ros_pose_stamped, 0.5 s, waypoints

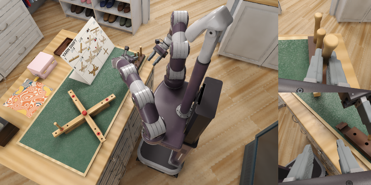R 258 -310 151, 40 71 -58, 87 -50 -1, 46. L 391 -328 120, -22 -81 -54, -96 27 -1, 13. Base. Camera -36 528 1214, 22 -46 -86, -92 -39 -3
right_pose: {position: {x: 0.2576, y: -0.3102, z: 0.1511}, orientation: {x: -0.771, y: -0.443, z: -0.395, w: 0.231}}
right_gripper: {position: 0.0462}
left_pose: {position: {x: 0.3912, y: -0.3279, z: 0.1196}, orientation: {x: 0.531, y: -0.700, z: 0.291, w: 0.378}}
left_gripper: {position: 0.0133}
base: {forward: 0.0000, left: 0.0000, turn_left: 0.000}

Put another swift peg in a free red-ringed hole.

right_pose: {position: {x: 0.2576, y: -0.3100, z: 0.1511}, orientation: {x: -0.771, y: -0.443, z: -0.395, w: 0.231}}
left_pose: {position: {x: 0.4848, y: -0.1770, z: 0.1396}, orientation: {x: 0.614, y: -0.626, z: 0.338, w: 0.340}}
left_gripper: {position: 0.0000}
